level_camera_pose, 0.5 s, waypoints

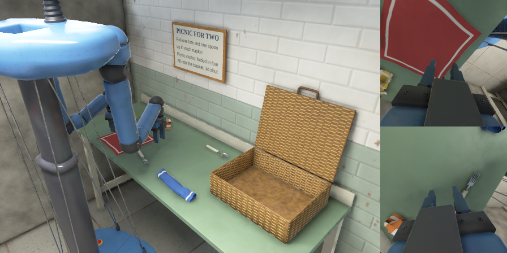R -198 845 1454, 0 100 0, -53 0 -85, 44. L -477 840 1583, 0 100 0, -49 0 -87, 40. Base. Camera 1772, -1 47 88, 100 3 0
R450711614500600500447500415044 L381710646500600500451500413040 B500500500

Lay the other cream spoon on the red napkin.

R500717618500600500428500430044
